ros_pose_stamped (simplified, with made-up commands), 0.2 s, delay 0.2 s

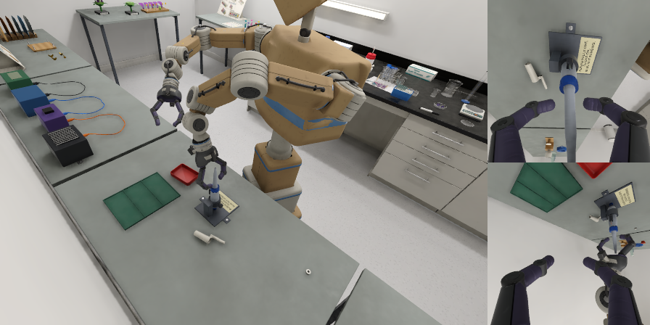R 503 -43 279, 26 83 -50, -95 30 0, 46, tips 0 -32 146, 0 31 146. L 378 203 163, -21 31 -93, -83 -56 0, 39, tips 0 29 130, 0 -27 130. Base. Camera 540 752 808, -31 -66 -68, -93 35 9
right_pose: {position: {x: 0.5033, y: -0.0432, z: 0.2790}, orientation: {x: -0.512, y: 0.698, z: 0.295, w: 0.404}}
right_gripper: {position: 0.0456}
right_thumb: {thumb_x: 0.0000, thumb_y: -0.0315, thumb_z: 0.1461}
right_index: {index_x: 0.0000, index_y: 0.0307, index_z: 0.1464}
left_pose: {position: {x: 0.3784, y: 0.2031, z: 0.1634}, orientation: {x: -0.868, y: 0.458, z: 0.168, w: 0.089}}
left_gripper: {position: 0.0390}
left_thumb: {thumb_x: 0.0000, thumb_y: 0.0285, thumb_z: 0.1298}
left_index: {index_x: 0.0000, index_y: -0.0271, index_z: 0.1303}
base: {forward: 0.0000, left: 0.0000, turn_left: 0.000}

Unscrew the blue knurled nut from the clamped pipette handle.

right_pose: {position: {x: 0.5035, y: -0.0434, z: 0.2790}, orientation: {x: -0.512, y: 0.698, z: 0.296, w: 0.405}}
right_gripper: {position: 0.0458}
right_thumb: {thumb_x: 0.0000, thumb_y: -0.0313, thumb_z: 0.1455}
right_index: {index_x: 0.0000, index_y: 0.0301, index_z: 0.1465}
left_pose: {position: {x: 0.3781, y: 0.2023, z: 0.1447}, orientation: {x: -0.868, y: 0.458, z: 0.169, w: 0.089}}
left_gripper: {position: 0.0393}
left_thumb: {thumb_x: 0.0000, thumb_y: 0.0289, thumb_z: 0.1297}
left_index: {index_x: 0.0000, index_y: -0.0269, index_z: 0.1309}
base: {forward: 0.0000, left: -0.0001, turn_left: 0.000}
